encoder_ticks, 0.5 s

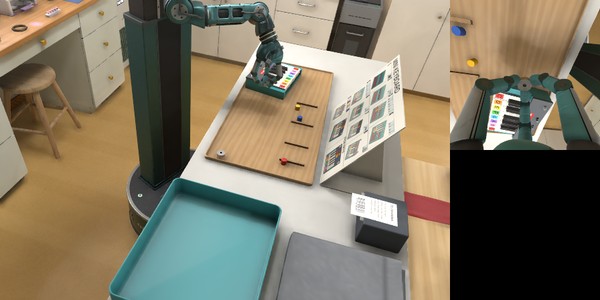R joints -52 -17 110 -32 -67 -126, 275 156 872, 1 -2 -100, -100 -6 -1, 20, tips 0 -19 151, 16 9 151, -15 9 151. Torso joints 827. Base. Camera 932 -874 1575, -47 59 -65, 74 66 7
1460,1857,3295,1680,1280,614,20,0,-19,151,16,9,151,-15,9,151,827,0,0,2048

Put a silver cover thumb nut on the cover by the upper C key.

1155,1931,3232,1727,1309,537,5,0,-6,144,-2,-1,142,1,-1,142,827,0,0,2048
